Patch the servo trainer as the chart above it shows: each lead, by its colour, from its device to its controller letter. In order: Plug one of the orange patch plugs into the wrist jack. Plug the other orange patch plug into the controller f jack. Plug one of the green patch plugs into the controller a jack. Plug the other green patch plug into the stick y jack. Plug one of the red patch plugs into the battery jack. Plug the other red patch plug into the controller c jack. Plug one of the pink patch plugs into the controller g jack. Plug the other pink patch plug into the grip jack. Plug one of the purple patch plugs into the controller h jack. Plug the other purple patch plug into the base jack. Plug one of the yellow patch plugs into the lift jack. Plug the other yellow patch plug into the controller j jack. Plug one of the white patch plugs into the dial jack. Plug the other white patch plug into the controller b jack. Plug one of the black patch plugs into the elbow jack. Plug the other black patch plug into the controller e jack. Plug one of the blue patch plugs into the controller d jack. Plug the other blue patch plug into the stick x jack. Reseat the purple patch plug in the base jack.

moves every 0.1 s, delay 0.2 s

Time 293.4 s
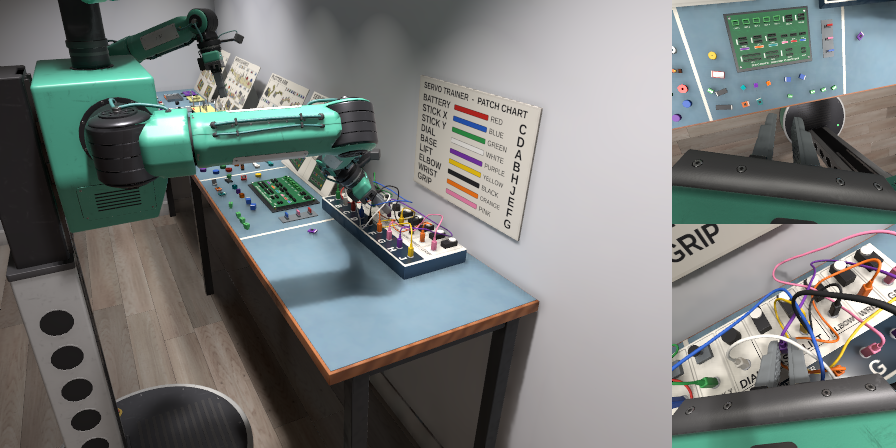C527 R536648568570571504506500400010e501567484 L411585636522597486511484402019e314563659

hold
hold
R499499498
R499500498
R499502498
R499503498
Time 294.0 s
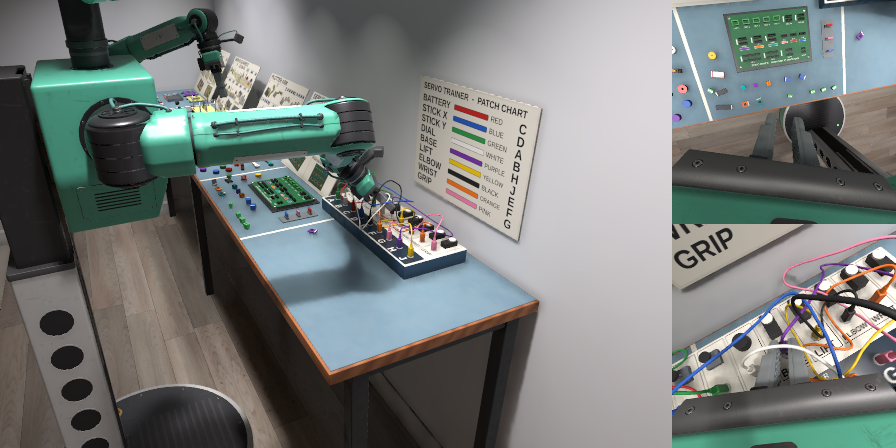C527 R537648570570571504506500400010e501567485 L411585636522597486511484402019e314563659

R499505499
R499507499
R499509499
R500512498
R500514498
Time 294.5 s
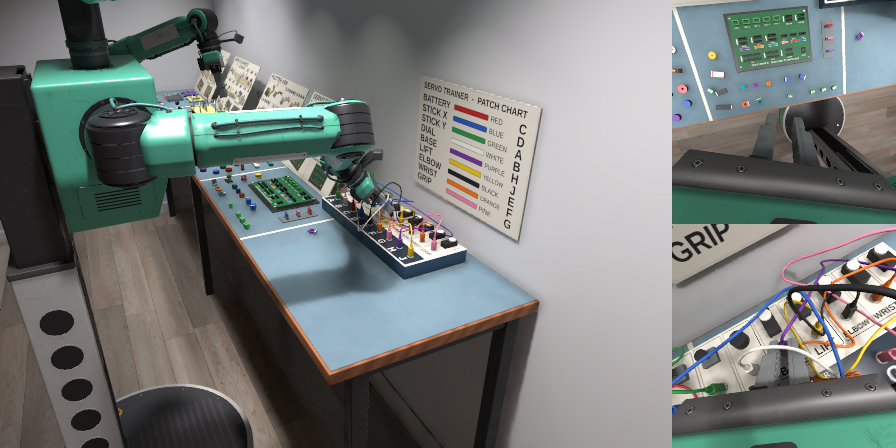C527 R537650570571570504506500400010e501569486 L411585636522597486511484402019e314563659

R500516498
R500513498
hold
R499507498
R499502498
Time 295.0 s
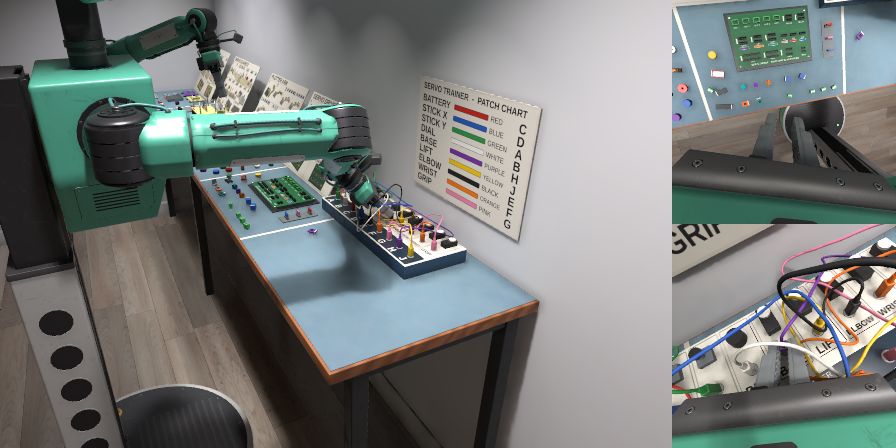C527 R537653570572569505506501400010e501571487 L411585635522597486511484402019e314563659

R499501498
hold
hold
hold
R499501498500500501515
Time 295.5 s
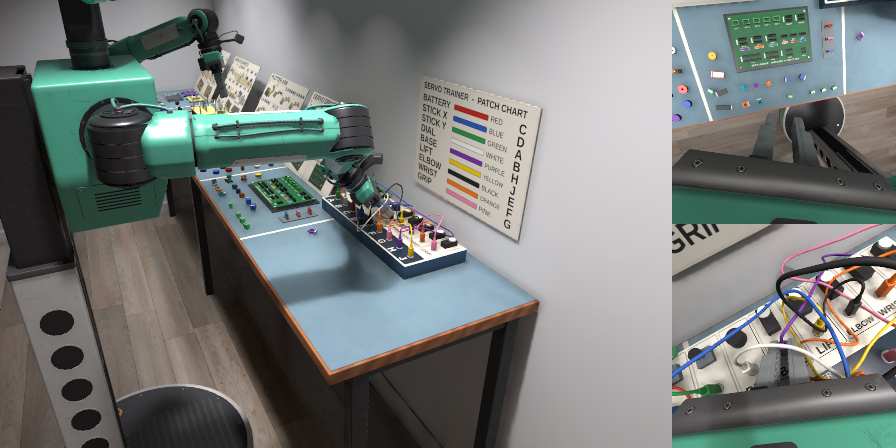C527 R537653570571570504506500400010e501570486 L411585636522597486511484402019e314563659

R499501498500500501509
hold
hold
R498498498
R492492498
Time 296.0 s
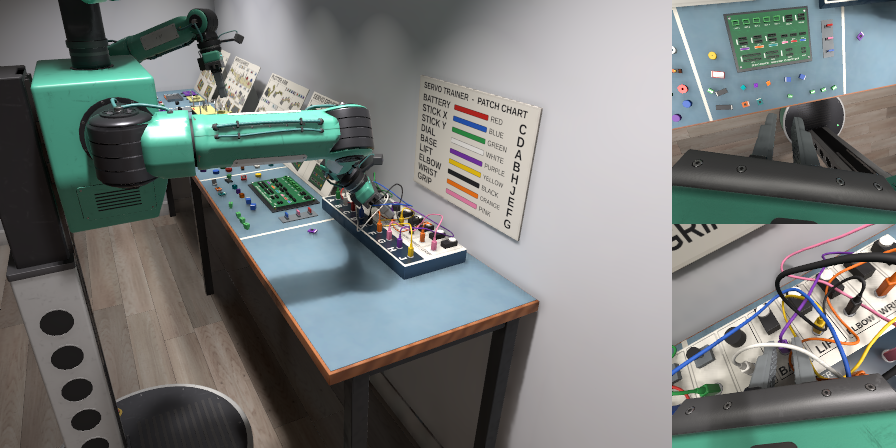C527 R537653570570571504506500400019e501570486 L411585636522597486511484402019e314563659

R485485497
R477476497
R470469496
R462462496500498500500
R457458494500494500500
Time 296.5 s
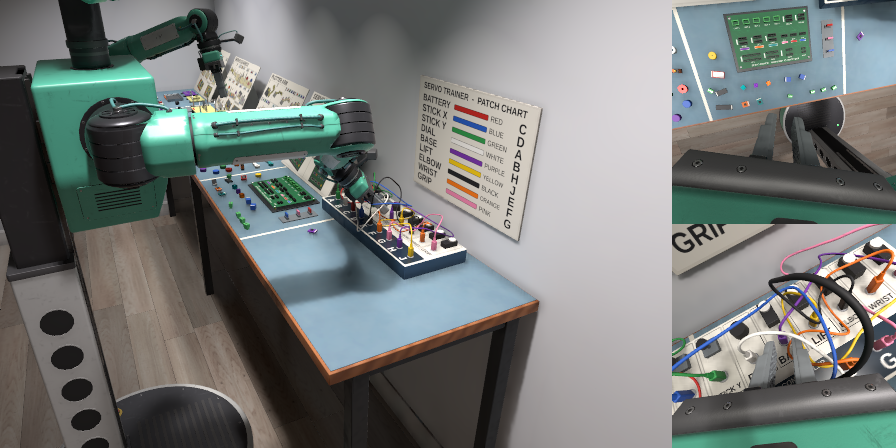C527 R530646569570571505506500400019e501564484 L411585636522597486511484402019e314563659

R452458490499487501500
R450461485499480503540
R449468478499475503540
R451476473499475503539
R456485472499480502500
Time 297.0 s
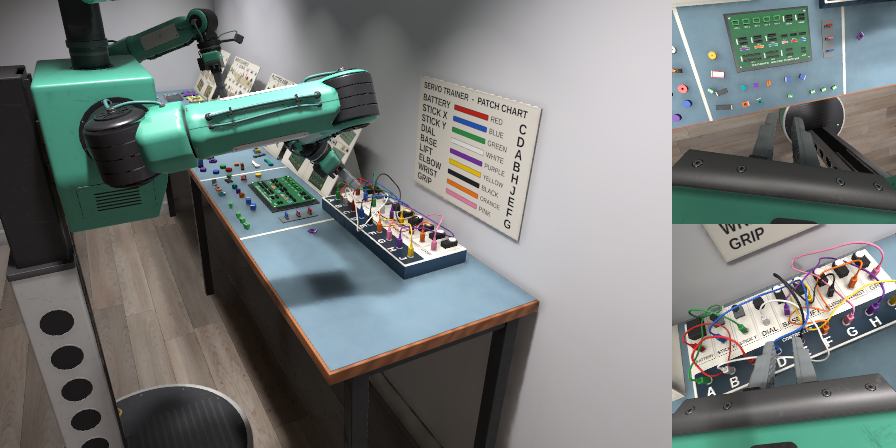C527 R506626565566572519528500404042e503549473 L411585636522597486511484402019e314563659

R463492474499487502500e500488479
R472497479499493501500
R481498485
R490499491
hold
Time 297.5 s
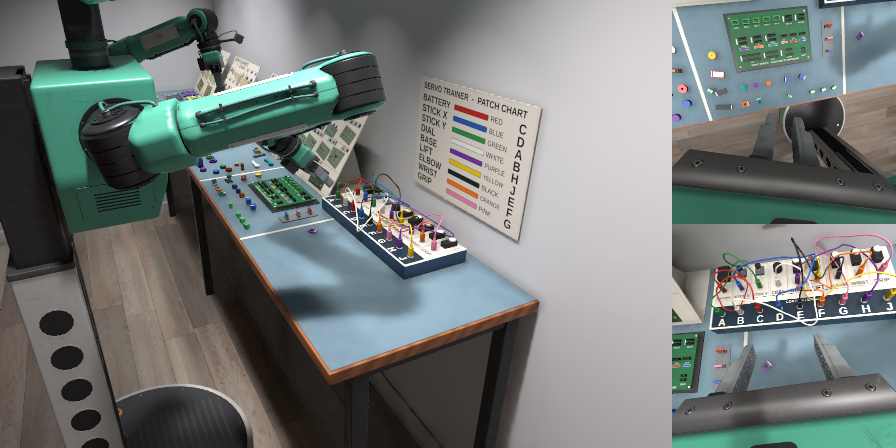C527 R487620553557574535552500415070e503543463 L411585636522597486511484402019e314563659

R499500498
hold
hold
hold
hold
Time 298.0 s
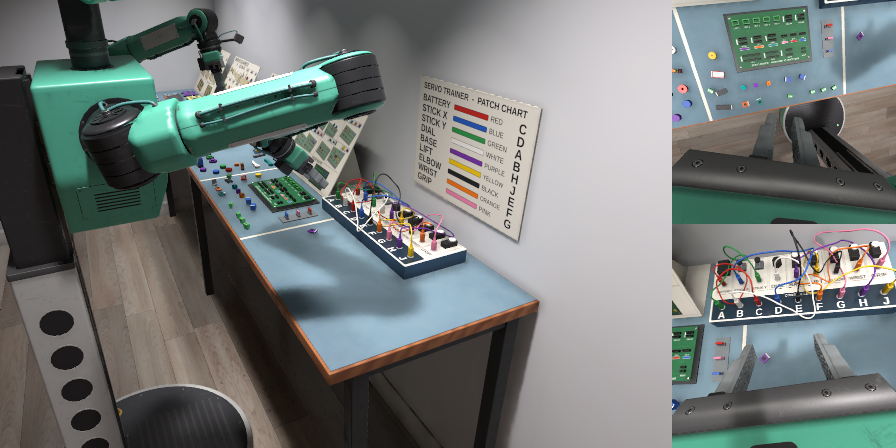C527 R486620552557574535552500415070e503543463 L411585636522597486511484402019e314563659

hold
hold
hold
hold
hold
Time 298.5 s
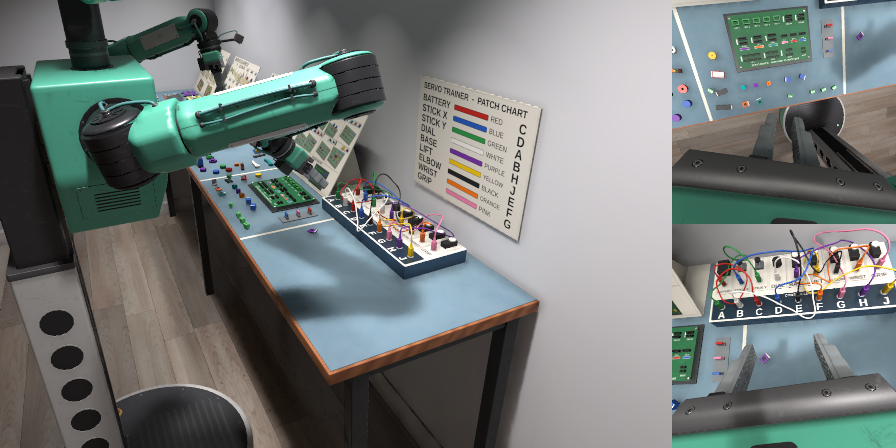C527 R486620552557574535552500415070e503543463 L411585636522597486511484402019e314563659

done
